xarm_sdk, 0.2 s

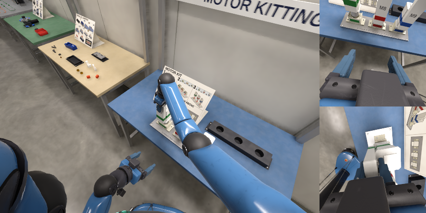R 631 106 250, 7 11 -99, 87 -50 0, 30. L 322 126 224, 68 -38 -62, -48 -88 1, 82. Base. Camera 106 15 903, 63 12 -77, 19 -98 0
right.set_servo_cartesian([631.3, 106.4, 250.5, 179.7, -7.7, 60.2])
right.set_gripper_position(270)
left.set_servo_cartesian([322.4, 125.6, 223.6, 179.5, -51.5, -28.4])
left.set_gripper_position(741)
base.move(0.0, 0.0, 0.0)

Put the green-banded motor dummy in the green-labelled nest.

right.set_servo_cartesian([631.4, 104.3, 248.6, 179.3, -8.0, 60.3])
right.set_gripper_position(61)
left.set_servo_cartesian([322.1, 125.5, 223.7, 179.5, -51.5, -28.4])
base.move(0.0, 0.1, 0.0)
